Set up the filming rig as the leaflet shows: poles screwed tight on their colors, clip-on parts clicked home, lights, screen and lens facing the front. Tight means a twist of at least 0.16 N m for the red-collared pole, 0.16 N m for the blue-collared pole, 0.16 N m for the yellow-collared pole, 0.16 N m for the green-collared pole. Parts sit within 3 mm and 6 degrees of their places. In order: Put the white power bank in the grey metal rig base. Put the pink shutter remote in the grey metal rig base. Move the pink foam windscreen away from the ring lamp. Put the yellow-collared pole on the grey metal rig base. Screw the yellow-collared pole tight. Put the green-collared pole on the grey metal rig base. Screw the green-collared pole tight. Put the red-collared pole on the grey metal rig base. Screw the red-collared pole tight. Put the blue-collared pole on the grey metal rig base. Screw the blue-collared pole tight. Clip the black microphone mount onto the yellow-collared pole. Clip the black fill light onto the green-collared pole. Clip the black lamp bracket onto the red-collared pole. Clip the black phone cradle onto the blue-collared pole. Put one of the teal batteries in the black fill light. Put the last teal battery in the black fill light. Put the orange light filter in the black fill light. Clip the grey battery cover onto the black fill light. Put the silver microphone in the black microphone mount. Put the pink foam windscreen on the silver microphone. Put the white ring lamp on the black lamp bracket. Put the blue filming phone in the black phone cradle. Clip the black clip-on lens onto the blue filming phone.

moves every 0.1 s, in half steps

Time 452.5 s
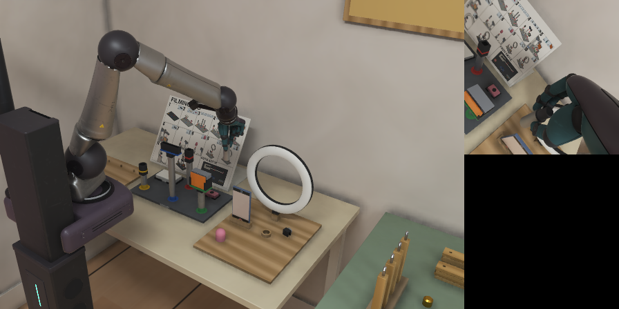C528 R496678609500600501523499597014t514530624i523559625m506559624r490543556l478542551e431582540

R388460567500492500500
R386464568501492502500
R386470568501492502500
R386474568501492502500
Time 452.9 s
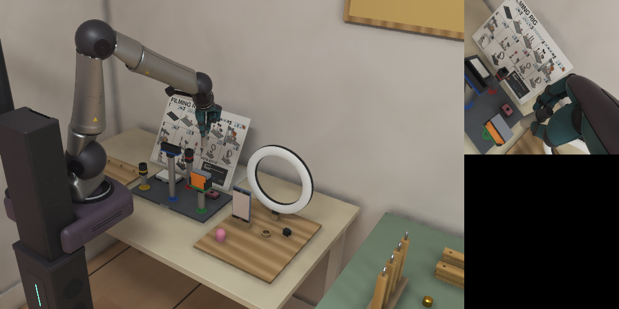C528 R476672622500600501518499598014t514530624i523559625m506559624r490543556l478542551e417577545

R386480568501492502500
R386484568503492501500
R385490568503492501500t502515496i499491497m500494498
R385496568501492502500t501512497i499493498m500495498
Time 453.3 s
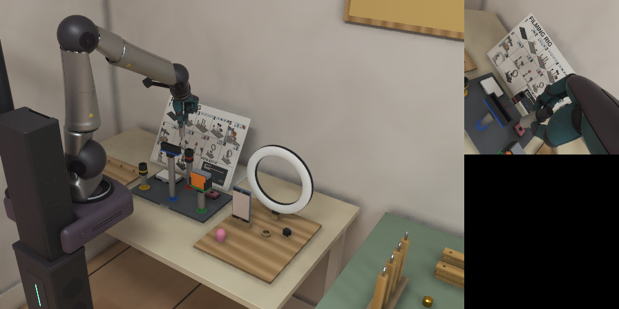C528 R457670634500600502514498599014t514530624i524559625m506559625r490543556l478542551e405575549

R385506568501494502500
R387514569501494502500
R389528568503494501500t502515496i498492497m500494497
R393542564503494501500t501513497m500495498
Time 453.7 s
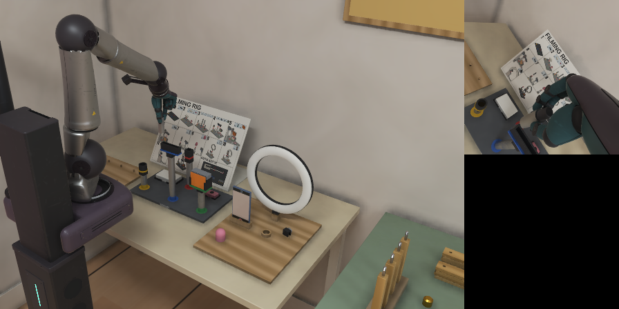C528 R437673646499600502510498599014t514530624i523559625m506559625r490543556l478542551e404575550

R404560558t502513496
R412574552500496500500t502517495i499491497m499493497e571512556
R426588545t502519494i499490497m499492497e564518575
R440594536503498501500i498490496e542520591
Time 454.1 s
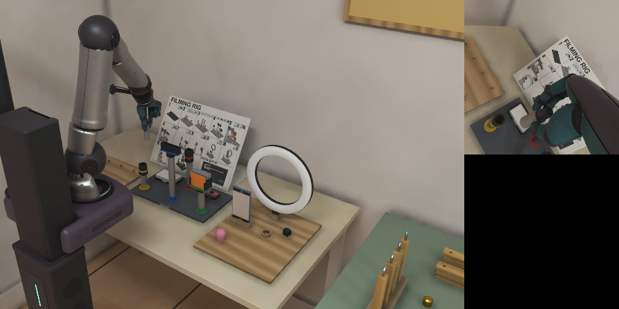C528 R423687655499600501508499600014t514530624i524559625m506559625r490543556l478542551e416577558

R455596526503498501500
R467594515
R480588508
R490576503
